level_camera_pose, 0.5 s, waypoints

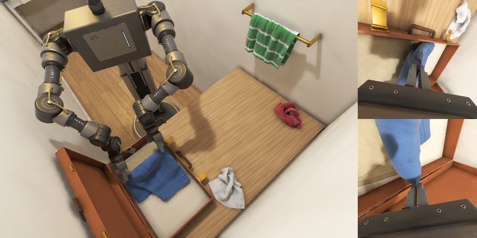R -419 983 217, 14 76 -63, 61 -57 -55, 5. L -234 982 367, 22 82 -53, 56 -55 -62, 7. Base. Camera 1927, -12 87 48, 99 14 0
R395746304514576437561443445005 L441745342522582447556445438007 B500500500

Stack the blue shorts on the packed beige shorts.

R380766325481594472567491426004 L426766362495598483564490423005
